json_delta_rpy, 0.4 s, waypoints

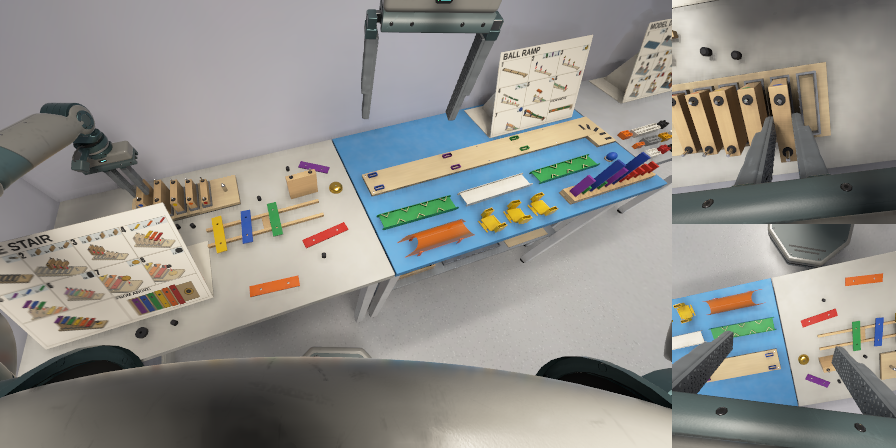R 511 -107 1268, 0 0 -100, 0 100 0, 128. L 630 623 885, -1 0 -100, -34 94 0, 21. Base. Head 1 58. Camera 125 4 1540, 52 1 -85, 2 -100 0

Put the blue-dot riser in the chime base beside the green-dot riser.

{"right": {"position": {"x": 0.0, "y": -0.2, "z": 0.0}, "rotation": {"roll": 0.1, "pitch": 0.0, "yaw": 0.0}}, "left": {"position": {"x": 0.2, "y": 0.1, "z": -3.6}, "rotation": {"roll": 0.0, "pitch": -0.1, "yaw": 0.0}, "grip": 0.00}, "base": {"forward": -0.1, "left": -0.1, "turn_left": 0.0}}
